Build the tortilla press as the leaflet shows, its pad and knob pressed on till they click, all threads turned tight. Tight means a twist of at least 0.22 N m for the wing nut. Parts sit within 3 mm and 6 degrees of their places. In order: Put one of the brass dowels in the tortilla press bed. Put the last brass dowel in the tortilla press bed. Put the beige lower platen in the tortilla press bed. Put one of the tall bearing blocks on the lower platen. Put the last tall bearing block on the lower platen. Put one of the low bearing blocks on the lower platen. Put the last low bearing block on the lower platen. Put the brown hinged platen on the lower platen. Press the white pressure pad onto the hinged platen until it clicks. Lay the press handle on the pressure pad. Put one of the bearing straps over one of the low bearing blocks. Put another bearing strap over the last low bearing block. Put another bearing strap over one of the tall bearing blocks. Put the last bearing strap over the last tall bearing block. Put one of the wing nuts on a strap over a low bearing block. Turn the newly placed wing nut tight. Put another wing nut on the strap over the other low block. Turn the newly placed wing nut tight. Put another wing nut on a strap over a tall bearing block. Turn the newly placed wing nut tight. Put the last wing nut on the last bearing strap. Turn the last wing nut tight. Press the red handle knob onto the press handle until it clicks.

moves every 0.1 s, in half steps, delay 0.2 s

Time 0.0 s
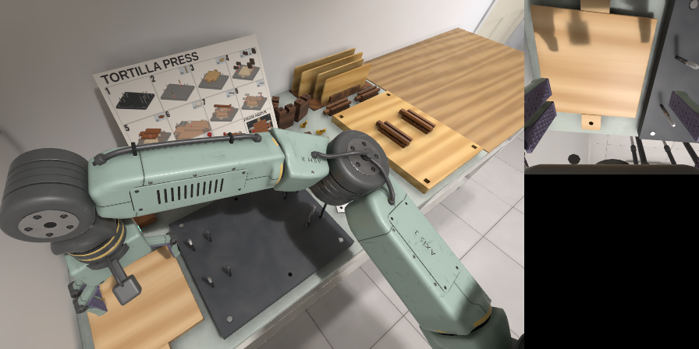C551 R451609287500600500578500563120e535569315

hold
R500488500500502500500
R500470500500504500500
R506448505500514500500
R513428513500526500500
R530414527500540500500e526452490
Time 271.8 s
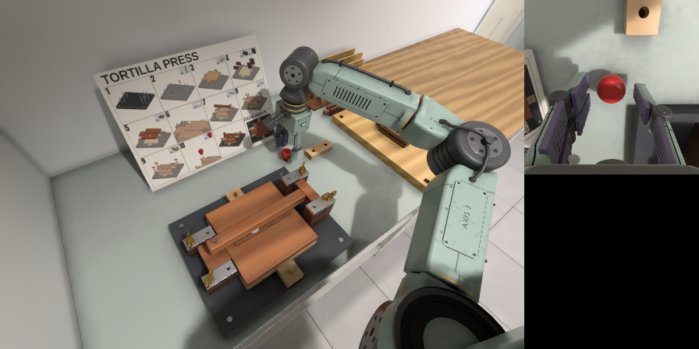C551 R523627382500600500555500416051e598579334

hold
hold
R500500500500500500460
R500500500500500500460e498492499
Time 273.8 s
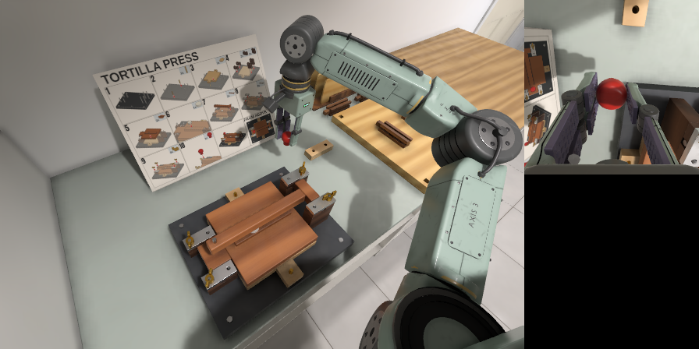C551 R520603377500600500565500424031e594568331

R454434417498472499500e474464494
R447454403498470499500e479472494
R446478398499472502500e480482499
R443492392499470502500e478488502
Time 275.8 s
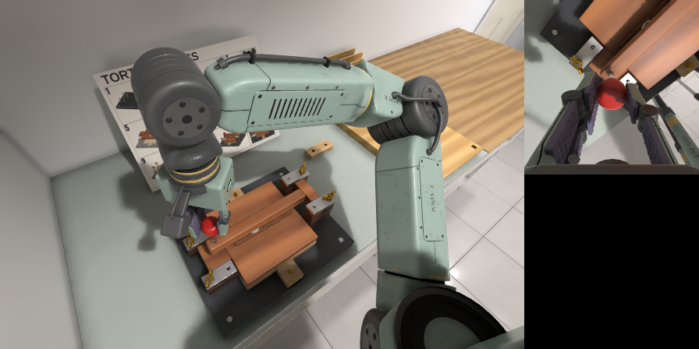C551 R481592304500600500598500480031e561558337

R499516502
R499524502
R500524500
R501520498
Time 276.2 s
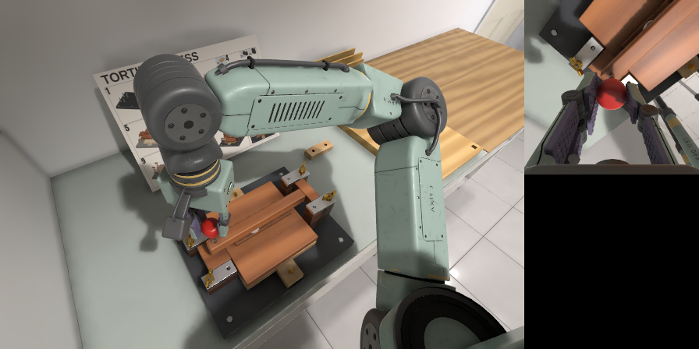C551 R481595304500600500598500480031e561560337

R500516500
R500512503
R502508501
R501506498
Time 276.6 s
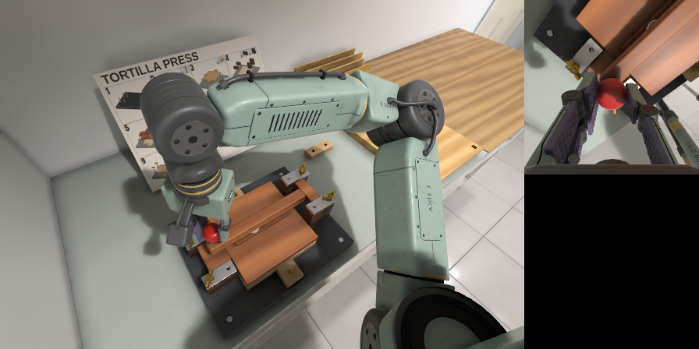C551 R481599304500600500598500480031e562561338

R498506499
R500508500
R500510500
R500512500
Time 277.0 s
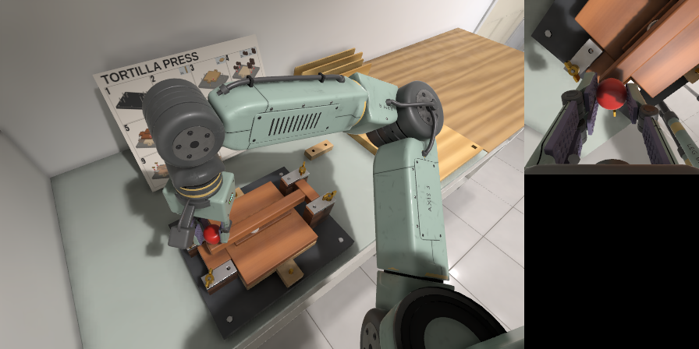C551 R481600304500600500598500480031e562562339

R500510500
R500508500
R500506500
hold
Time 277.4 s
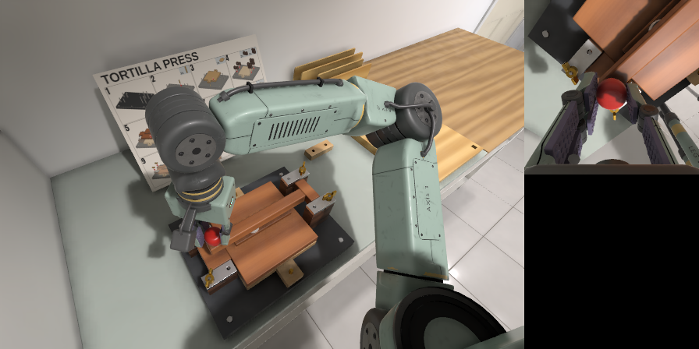C551 R481602304500600500598500480031e562563339

hold
R500510500
R500516500
R500520500
R500526500
R500530500
R500534500
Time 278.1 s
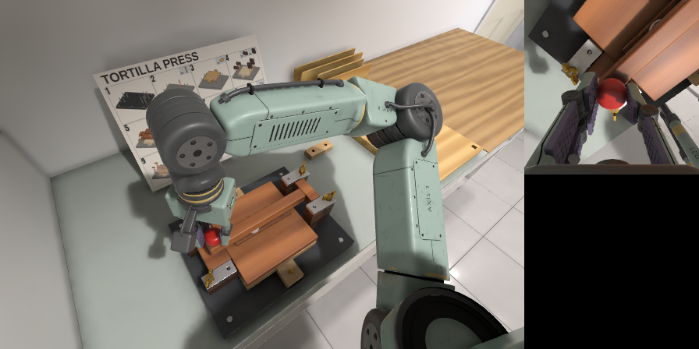C551 R481602304500600500598500480031e562563339

hold
hold
R500520500
R500508500
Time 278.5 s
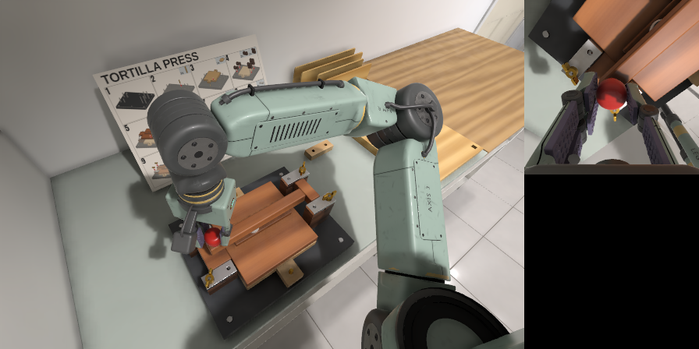C551 R481603304499600500598501480031e562563339

R500504500
R500500500
R500498500
R500496500
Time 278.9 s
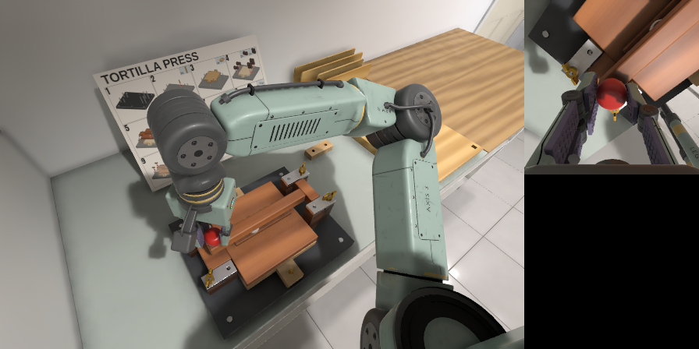C551 R481602304499600500598501480031e562563339

R500494500
R500492500
hold
hold
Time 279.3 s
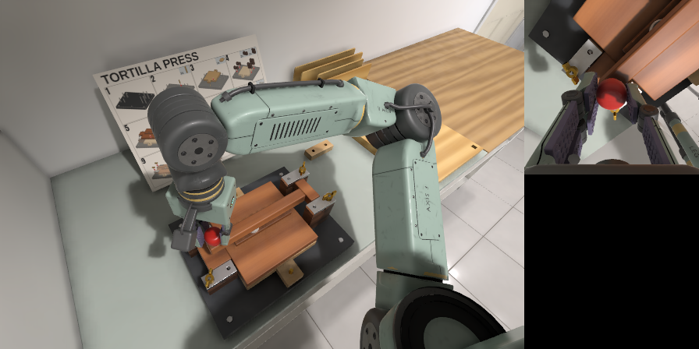C551 R481602304499600499598501480031e562563339

hold
R500502500
R500504500
R501504498
R501504498
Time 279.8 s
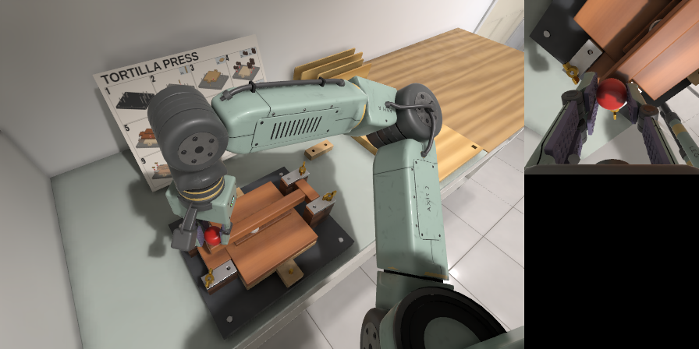C551 R481602304499600500598501480031e562563339

hold
hold
hold
R500500500498500499514
hold
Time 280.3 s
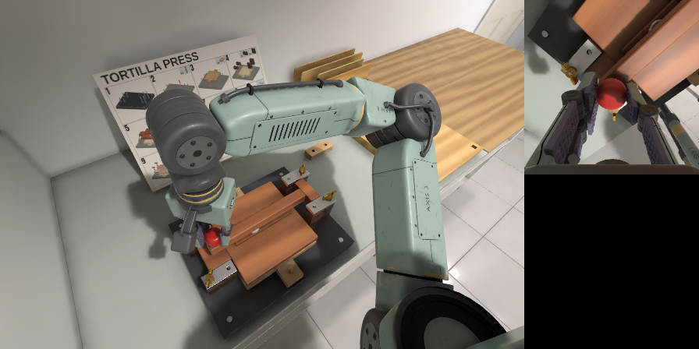C551 R481602304500600500598500480031e562563339

hold
R500500500500500500500
hold
hold
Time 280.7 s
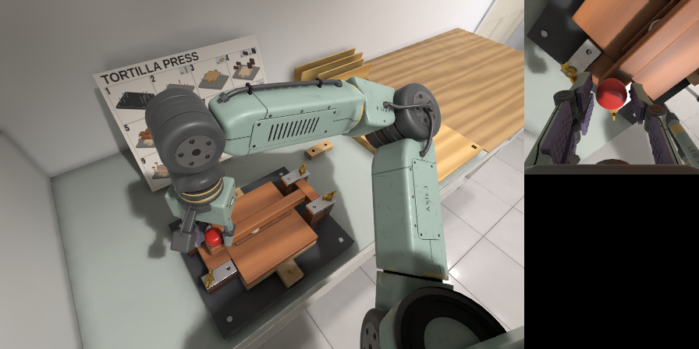C551 R481602304500600500598500480045e562563339

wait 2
R500484500
R500464500500500500540
R500442500500500500540
R504428498500500500540
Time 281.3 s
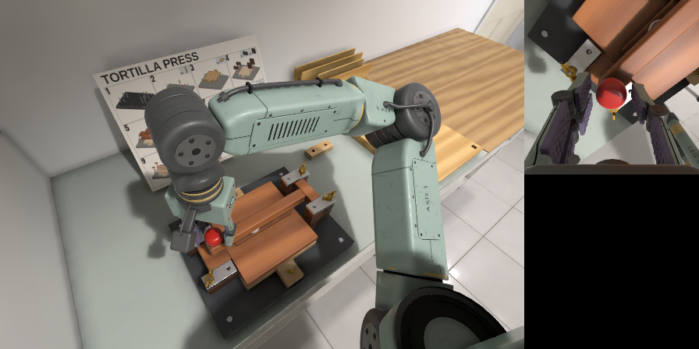C551 R481600304500600500598500480045e561562338

R509430495500500500540e501466480
R512442492500500500540
R515464491500500500540
R513488493500500500540
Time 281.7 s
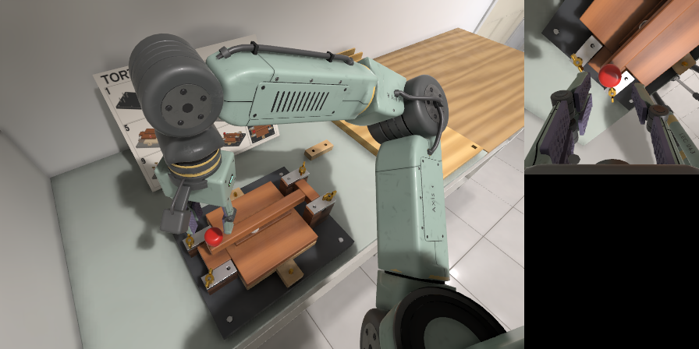C551 R483585303500600500598500480052e561555335

R508500496500500500540
R503500497500500500540
R500500500500500500539
R500500500
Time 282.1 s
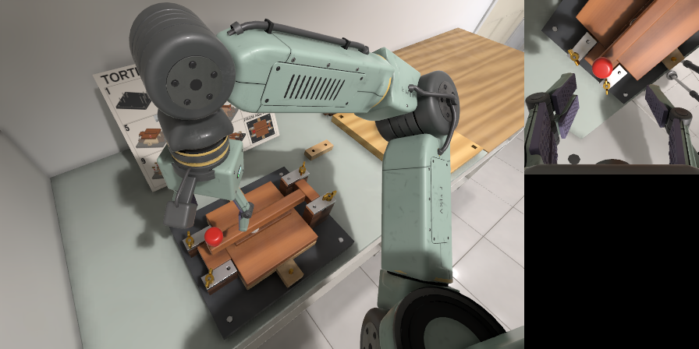C551 R485582302500600500598500480086e563555334

hold
hold
hold
hold
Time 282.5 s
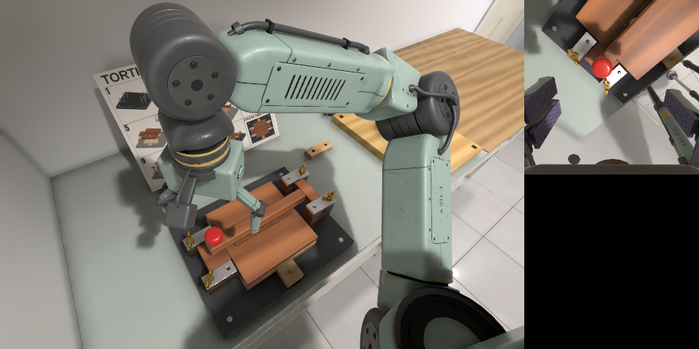C551 R485582301500600500598500480120e563555334

hold
hold
hold
hold
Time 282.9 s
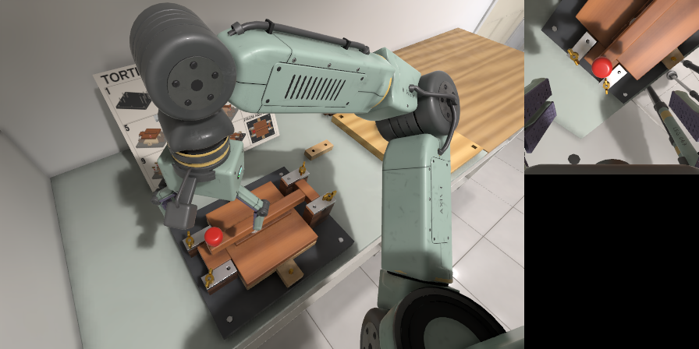C551 R485582301500600500598500480120e563555334

hold
hold
hold
hold
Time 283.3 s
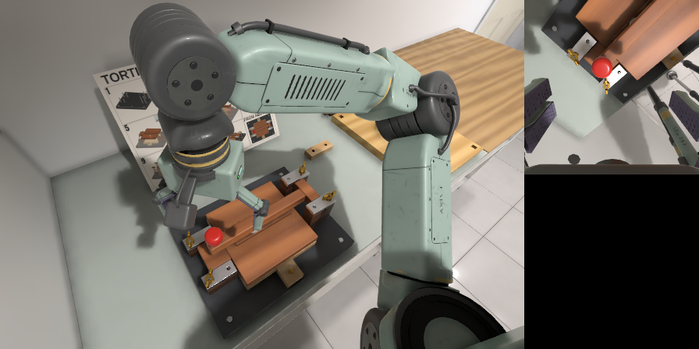C551 R485582301500600500598500480120e563555334

done
